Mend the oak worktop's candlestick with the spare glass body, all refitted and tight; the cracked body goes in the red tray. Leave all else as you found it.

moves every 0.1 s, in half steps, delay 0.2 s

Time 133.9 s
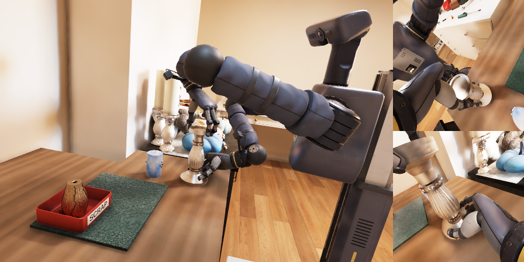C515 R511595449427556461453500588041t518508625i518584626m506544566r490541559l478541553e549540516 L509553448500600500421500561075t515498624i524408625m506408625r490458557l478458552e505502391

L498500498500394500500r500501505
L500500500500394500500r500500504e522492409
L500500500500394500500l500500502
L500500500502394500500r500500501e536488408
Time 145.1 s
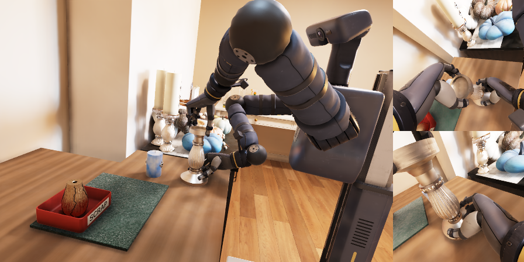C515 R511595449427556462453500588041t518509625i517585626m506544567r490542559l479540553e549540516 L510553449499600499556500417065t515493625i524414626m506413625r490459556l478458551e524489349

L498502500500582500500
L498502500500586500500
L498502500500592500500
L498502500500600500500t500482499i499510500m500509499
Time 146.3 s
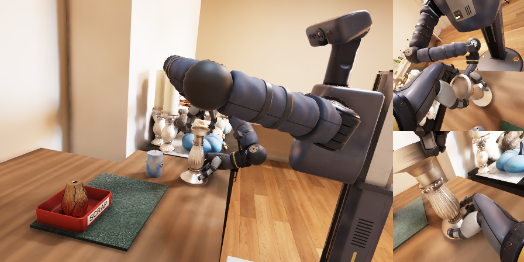C515 R511595449427556462453500588041t518508625i517585626m506544567r490542559l479540553e549540516 L510553448500600500410500457065t515494624i524414625m506413625r489457556l478458551e507510366

L498502500500546500500t498481499e491496542
L498502502500548500500t498482499i500510500m501509499
L498502502498542500500
L498502500498528500500
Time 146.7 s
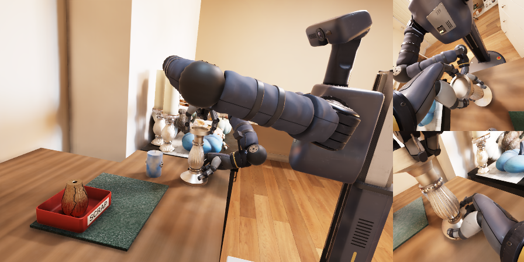C515 R511595449427556462453500589041t519508625i517585626m506544567r490542560l478540554e549540516 L510553448500600501401500490065t516493625i523414625m506413625r489457556l478458551e505511375

L498502500500520500500t496481498i500511499
L498502500500518500500
L498502500500516500500
L498502500500516500500t495482499i500510500
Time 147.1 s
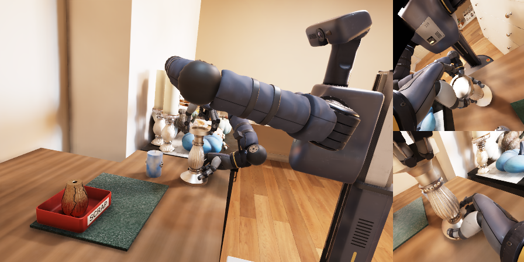C515 R511595449427556462454500589041t519508625i517585626m506544567r490542560l478540554e549540516 L510553448500600501401500514065t517494625i524414625m506414625r489457556l478458551e504511381

L498502500500514500500t494483499i500509500m501508499
Rt494507499r500500499 L498502502500510500500t494485499
Lt493485499m501507499
Lt493484499m501508499
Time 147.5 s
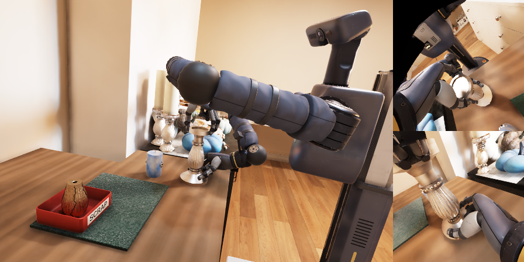C515 R511595449427556462454500589041t519508625i517585626m506544567r490542560l478540554e549540516 L510553448500600501403500523065t517494624i524414625m506414625r489457556l478458551e503511383

Rl500500499
R498500500500500500500m500500499 L498500502500500500500
Rr500501499
hold
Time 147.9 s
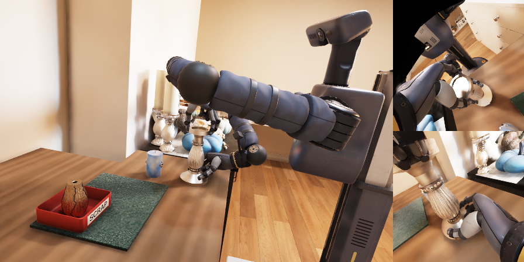C515 R511595449427556462454499589041t519509624i517585626m506544567r490541559l478540554e549540516 L510553448500600501403500524065t516494624i524414625m506414625r489457556l478458551e503511383

R502504502t496507500i500493500m500500499
hold
R500506502t496504500i500495500 Lt497490500i500505500m501505500
R500512502t496503500i500496500m500500501 Lt500498500i500501500m500501500
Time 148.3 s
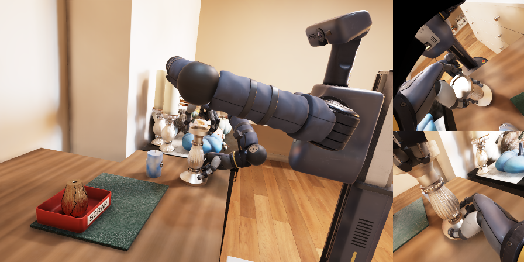C515 R511594449426556462454499589039t517510625i516584626m506544566r490542559l478540553e548540516 L509553448501600501403500523065t515494624i525414625m506413625r489457556l478458551e503511383

R500516502t496502500i499497500m500500502r500499501l501500501 Lt500501500i500499500m500499500
Rt496502500i499498500m500500503r500499502l501500502 Lt500502500i500497500m500497500
Rm500500503r500499503 Lt499503500i500496500m500496500
R500512500t494503500i498497500m500500503l500499502 L498502500t499503500i500496500m500496500
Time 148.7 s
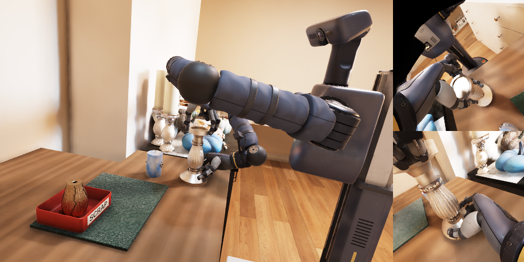C515 R511595450426555462454499589041t519509625i517584626m506544567r490542560l479540554e549540516 L510553449500600501403500524069t516496624i525413625m506412625r489457556l478458551e503511383

Rt494505500i498496500m500500501
Ri498495500 Li499498500m500498500r500502503l500501501
Rt494506499i499494499m500500498r500500499l501501499 Lm500499500r500501504l501502505
Rt494506499r500501498l501501498 L498500498r500502506l500501504
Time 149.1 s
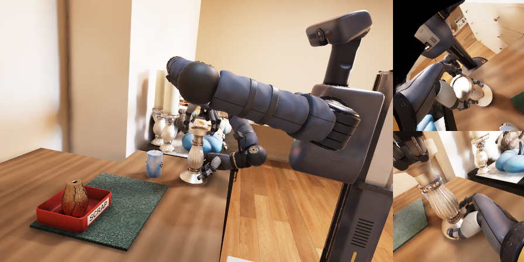C515 R511595449426555462454499589041t519509625i517585626m506544570r490541562l478539556e549540516 L510553449500600501403500524076t515499624i525409625m506408625r489457556l478458551e503511383

Rm500500497 Lr500501503l500501503
Rt493504500i498495500 Lt500499500r500500502l500500502
Rt494503500i498496500m500500499 Lr500500502
Ri498497500m500500502r500499501l500500501 Ll501500502
Rt495502500i498498500m500500503r500499502 Lr500500502
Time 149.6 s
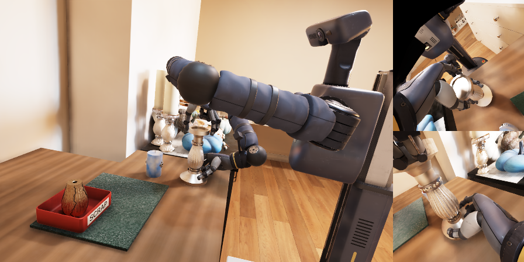C515 R511595449426555462454499589041t519509624i517585625m506544566r490542560l479540554e549540516 L510553448500600501403500524076t515499624i524408625m506408625r490459562l478460556e503511383

R500504500t495501500m500500503l500499502 L498486500r500500502l501500502
R502496500i498499500m500500502r500500502 L496468500
R510488505t499500500i500499500m500500499r500501500l501500500e503502512 L488460501500498500500r500501501
R519480511500500498500t501499500i501500500r500500499l500501499e507504522 L474464502500494500500t500499500i500501500m500501500r500501501l500500501
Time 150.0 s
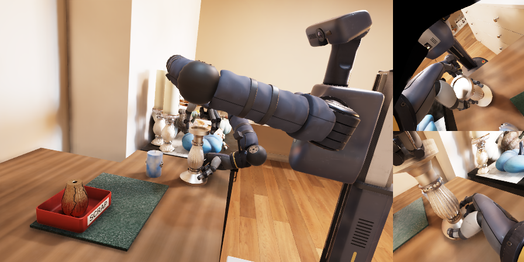C515 R511594449426556462454499589041t518509624i516585625m506544570r490541562l478539556e548540516 L509550448500600501403500524076t515499624i524408625m506408625r490459565l479461559e504510383

R527476516500498498500t503498500i502503500e506496524 L450474505500488500500t500496500i500502500m500502500r500501500
R531478516500498498500t500498500i500503500m500500502r500499501l500500501e505492520 L421484507498484500500t500499500i500501500r500500501
R531480516500500498500t498494500i499507500m500500504r500500502l501499503e501480512 L405502506498482500500m500501500e502492534
R527480514500500498500t497494500i498505500m500500505r500500502e498466504 L403520506500482502500t499500500e501488542
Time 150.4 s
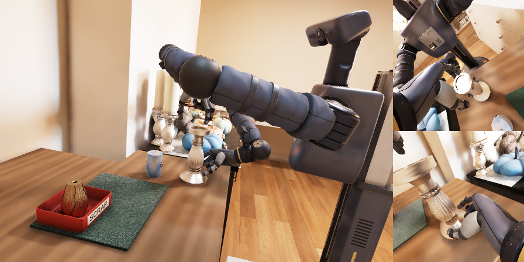C515 R516590452428557461453500588043t519508624i517586625m506544568r490541561l478540555e550540519 L501544449501600501402501518073t515497624i524409625m506409625r490460566l478461559e504508385

R519486511r500500502l500499502e496470500 L411538506500482502500i500501500e499502544
Rr500500502l500500502 L422556505500482502500e495524544
R500500500500500498500t499500500m500500501r500500502 L438574504500482502500e494538530
Rt499500500 L454584503500482502500e493542520
